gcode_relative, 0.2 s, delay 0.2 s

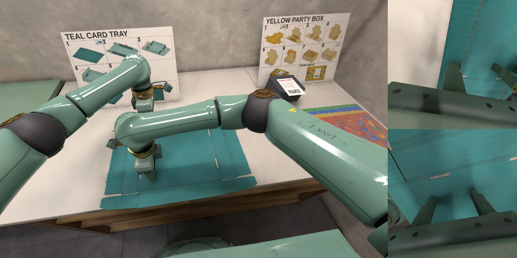R 402 97 795, 0 -1 -100, 100 0 0, 70. L 572 99 823, -19 0 -98, -98 -1 19, 0. Base. Head -8 53. Camera 168 -11 1291, 60 -8 -80, -14 -99 0

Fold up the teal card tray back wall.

T1 G91 G1 X0.5 Y0.9 Z5.9
T2 G91 G1 X18.2 Y-0.4 Z11.0 A0.3 B-4.5 C0.0 S0.0
